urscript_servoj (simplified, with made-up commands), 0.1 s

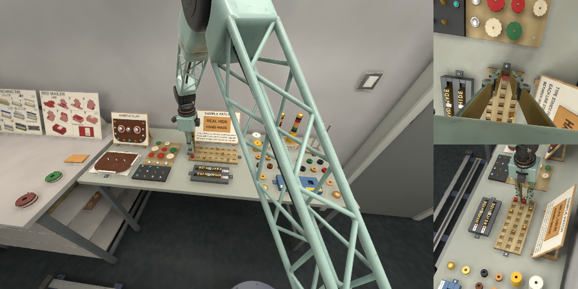R joints -32 43 94 0 44 -58, 728 444 47, 0 0 -100, 100 0 0, 27. Torso joints 21. Camera 64 219 660, 76 8 -65, 11 -99 0
servoj([-0.5657, 0.7440, 1.6422, 0.0014, 0.7594, -1.0088])
rq_move(215)
set_torso([0.021])

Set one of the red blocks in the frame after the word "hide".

servoj([-0.5656, 0.7437, 1.6423, 0.0013, 0.7583, -1.0088])
rq_move(236)
